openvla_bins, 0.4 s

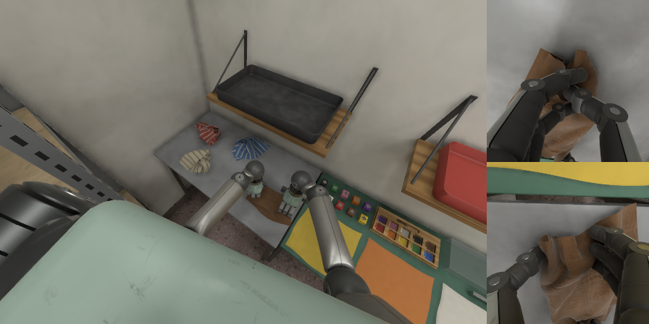R 217 211 857, -1 60 80, -51 68 -52, 53, tips 0 -37 145, 23 33 147, 0 33 147, -23 35 147. L 59 151 887, 6 51 86, 25 -84 48, 0, tips 0 3 142, 23 12 141, 0 -13 149, -23 9 141. Base. Head 23 54. Camera 842, 0 -58 -81

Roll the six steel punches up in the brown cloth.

130 121 118 128 128 128 118 128 127 128 128 128 128 128 128 128 128 128 128 128 128 128 128 128 128 0 128 128 128 128 128 128 128 128 128 128 128 128 128 128 128 128 128
